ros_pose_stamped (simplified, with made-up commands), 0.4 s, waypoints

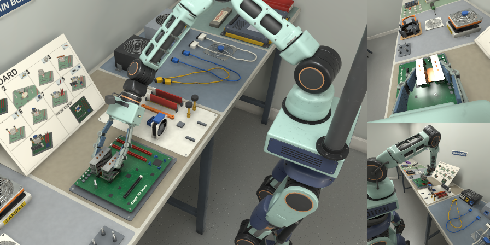R 517 387 90, 1 74 -67, 100 -1 0, 69. Base. Camera -66 1013 1008, 34 -65 -68, -88 -47 2
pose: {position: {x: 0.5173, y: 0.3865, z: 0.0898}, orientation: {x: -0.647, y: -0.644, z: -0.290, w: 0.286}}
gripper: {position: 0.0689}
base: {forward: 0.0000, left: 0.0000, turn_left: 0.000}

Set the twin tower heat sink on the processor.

gripper: {position: 0.0839}
base: {forward: -0.0001, left: 0.0001, turn_left: 0.000}
